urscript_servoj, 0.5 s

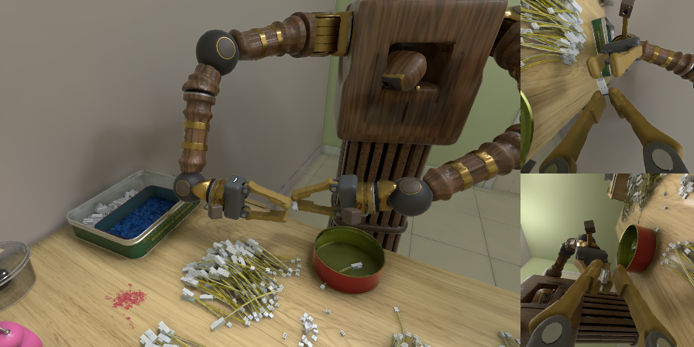R joints 92 45 17 69 46 -85 -62, 453 -291 869, 11 99 -10, -2 -10 -99, 18. L joints 71 -4 71 62 5 -27 -21, 413 -260 867, -16 -96 -25, 3 -26 97, 6. Torso joints 400. Camera 887 -258 1204, -85 -15 -50, -17 99 -1
servoj([1.6019, 0.7825, 0.3019, 1.2059, 0.7973, -1.4855, -1.0747]) # right
rq_move(209) # right
servoj([1.2312, -0.0727, 1.2394, 1.0858, 0.0817, -0.4797, -0.3681]) # left
rq_move(238) # left
set_torso([0.400])

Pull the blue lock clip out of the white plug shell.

servoj([1.8476, 0.5467, 0.0938, 1.2560, 0.4463, -1.2559, -1.0972]) # right
servoj([1.1289, -0.0540, 1.2994, 1.3341, 0.1033, 0.1422, -0.3661]) # left
rq_move(255) # left
